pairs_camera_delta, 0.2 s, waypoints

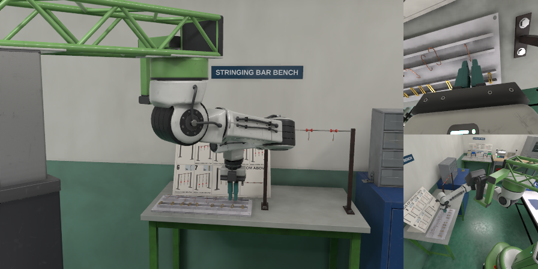R 124 245 1605, 1 98 22, 98 3 -20, 10. Base. Camera 1337, 0 -99 -14

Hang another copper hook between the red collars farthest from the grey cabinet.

position x=+1 y=+3 z=-1 rotation rx=+0.2 ry=-1.6 rz=+0.8 | base forward=+0 left=+0 turn_left=+0.0
